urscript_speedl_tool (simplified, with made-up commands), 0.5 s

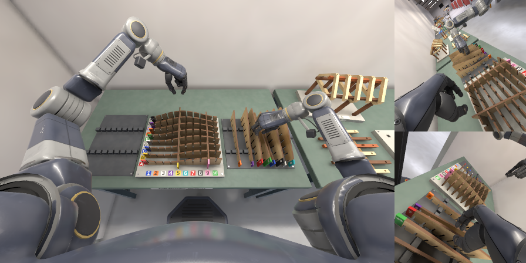R 309 545 345, 0 99 12, -100 0 0, 16, tips 15 31 124, 24 62 125, 6 63 125, -10 40 66, -22 39 59. L -81 387 453, 0 100 -5, -100 0 0, 10, tips 15 -29 124, 16 -64 125, 6 -44 74, -10 -41 65, -21 -40 59. Base. Head 0 57. Camera 665, 0 84 54, 100 0 0

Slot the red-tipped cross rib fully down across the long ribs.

right: speedl(in_tool([0.003, 0.000, 0.039, 0.00, 0.00, 0.00]), a=5)
right: rq_move(214)
right: set_thumb([0.000, 0.003, 0.000])
right: set_index([0.000, -0.003, 0.000])
right: set_middle([0.000, -0.003, 0.000])
right: set_ring([0.000, 0.000, 0.000])
right: set_little([0.000, 0.000, 0.000])
left: speedl(in_tool([0.000, 0.000, 0.000, 0.00, 0.00, 0.00]), a=5)
left: rq_move(228)
left: set_thumb([0.000, 0.000, 0.000])
left: set_index([0.000, 0.000, 0.000])
left: set_middle([0.000, 0.000, 0.000])
left: set_ring([0.000, 0.000, 0.000])
left: set_little([0.000, 0.000, 0.000])
set_base([0.000, 0.000, 0.000])
set_head([0.00, 0.00])
